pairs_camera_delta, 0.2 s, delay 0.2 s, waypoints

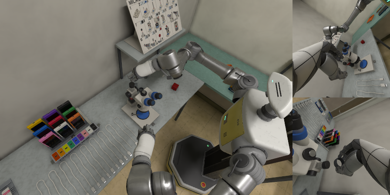R -61 -115 848, -46 12 88, -83 31 -47, 31, tips 15 26 134, 25 73 135, 6 73 135, -11 47 60. L -16 182 666, -27 3 96, -39 91 -14, 48, tips 13 -19 134, 25 -83 135, 7 -83 135, -11 -44 71. Base. Camera 995, 7 -55 -83

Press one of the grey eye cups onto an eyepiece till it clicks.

R: position x=+25 y=+21 z=-37 rotation rx=+3.0 ry=-0.8 rz=-4.0 grip=-15 thumb thumb_x=+1 thumb_y=+19 thumb_z=-5 index index_x=-1 index_y=-9 index_z=-2 middle middle_x=+0 middle_y=-10 middle_z=-3 ring ring_x=+0 ring_y=+0 ring_z=+0 | L: position x=+0 y=+0 z=+0 rotation rx=+0.0 ry=-0.3 rz=-0.3 grip=+1 thumb thumb_x=+0 thumb_y=+1 thumb_z=+0 index index_x=+0 index_y=+0 index_z=+0 middle middle_x=+0 middle_y=+1 middle_z=+0 ring ring_x=+0 ring_y=+0 ring_z=-1 | base forward=+0 left=+0 turn_left=+0.0
